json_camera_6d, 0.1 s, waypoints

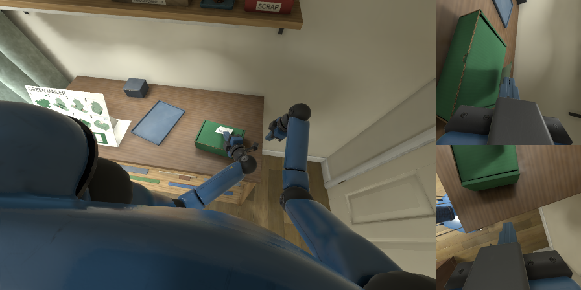R 253 -36 819, -24 37 90, 32 -84 44, 0. L 42 -51 806, -31 -56 76, 15 -82 -55, 0. Base. Camera 833, 0 -49 -87
{"right": {"position": [0.253, -0.036, 0.819], "rotation": [-0.917, -0.391, -0.081, 0.320, -0.841, 0.437], "gripper": 0.000}, "left": {"position": [0.042, -0.051, 0.806], "rotation": [-0.938, 0.059, -0.343, 0.148, -0.824, -0.547], "gripper": 0.000}, "base": [0.000, 0.000, 0.000]}

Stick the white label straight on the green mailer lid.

{"right": {"position": [0.251, -0.036, 0.820], "rotation": [-0.918, -0.390, -0.078, 0.320, -0.841, 0.437], "gripper": 0.000}, "left": {"position": [0.039, -0.052, 0.807], "rotation": [-0.939, 0.061, -0.339, 0.143, -0.828, -0.543], "gripper": 0.000}, "base": [0.001, 0.001, 0.000]}
